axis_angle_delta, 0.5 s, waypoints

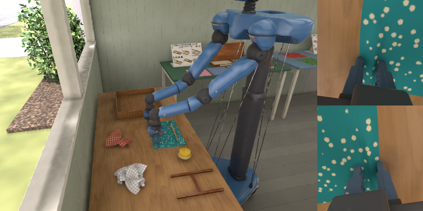R 611 -135 13, 0 0 -100, 100 -3 0, 24. L 616 78 13, 0 0 -100, -100 2 0, 23. Base. Camera 843 1220 929, -19 -86 -48, -97 22 -2

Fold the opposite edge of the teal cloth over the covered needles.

right position: 0.0 0.0 -0.2; gripper: 1.5
left position: 0.0 0.0 -0.1; rotation: 0.09 0.99 0.04 0.7; gripper: 1.5
base: 0.0 0.0 0.0
